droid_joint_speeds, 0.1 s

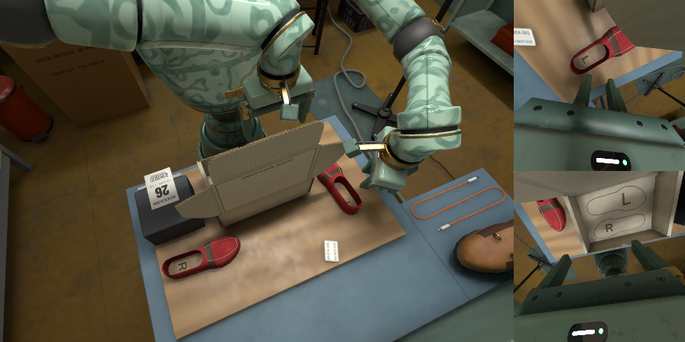R joints 120 6 -111 110 131 -77 117, 348 22 188, 0 0 -100, 0 -100 0, 110. L joints 66 27 -57 84 123 -141 -25, 499 176 107, -15 -1 -99, -78 61 11, 26. Torso joints 366. Base. Camera 667 -138 635, -46 16 -87, 38 93 -2

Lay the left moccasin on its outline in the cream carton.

[0.00, 0.00, 0.00, 0.00, 0.00, 0.00, 0.00, 0.00, 0.00, -0.06, -0.05, -0.11, 0.04, -0.04, -1.21, 0.76, 0.000, 0.000, 0.000, 0.00]
